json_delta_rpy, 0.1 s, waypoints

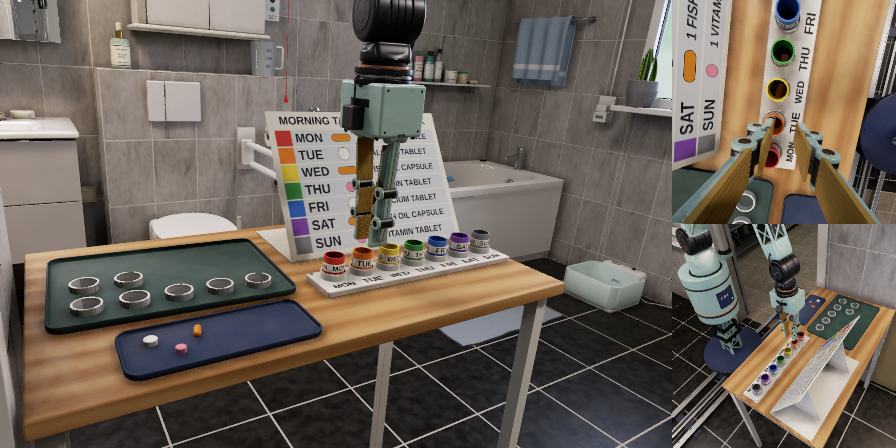R 702 -115 98, 1 -1 -100, -100 1 -1, 31. Camera 52 356 356, 81 -50 -30, -51 -86 6

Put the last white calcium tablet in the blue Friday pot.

{"arm": {"position": {"x": -14.1, "y": 54.7, "z": 0.0}, "rotation": {"roll": 0.6, "pitch": 0.3, "yaw": -0.3}}}
